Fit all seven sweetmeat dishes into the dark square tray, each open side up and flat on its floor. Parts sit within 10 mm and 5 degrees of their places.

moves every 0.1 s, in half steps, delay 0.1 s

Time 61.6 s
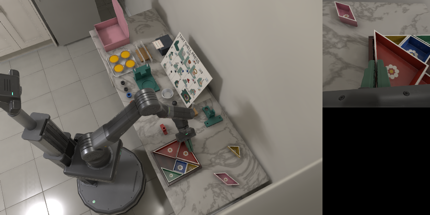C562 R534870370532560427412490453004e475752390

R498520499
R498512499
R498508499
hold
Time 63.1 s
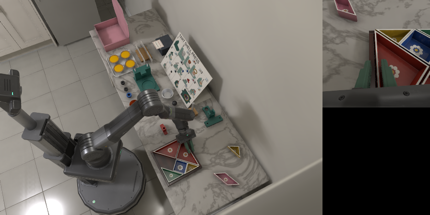C562 R535874370532560427412490453018e478755391

R592488502505492497500
R609498501505490497500
R610498504506488495500
R610496504504486495500
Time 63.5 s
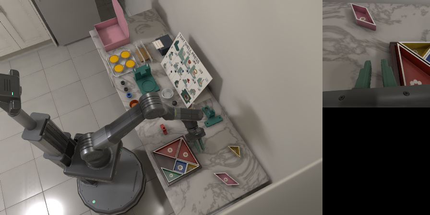C562 R553870371537562430415492448018e481757387

R610498504502486494500
R610498504500484494500
R610498504501484492500
R604498504501484492500
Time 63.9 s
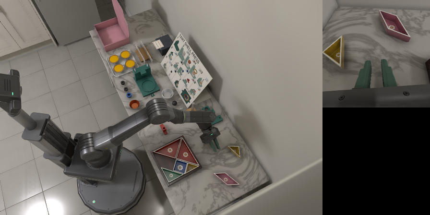C562 R579870372547561436421496439018e490769384

R594498503499486491500
R575502503498488493500
R551508504500492494500
R525506502
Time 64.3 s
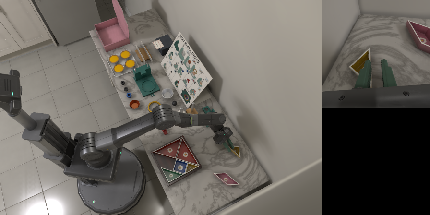C562 R597870372554558439426499433018e494778383

hold
R499496497
R499498497
R501500498
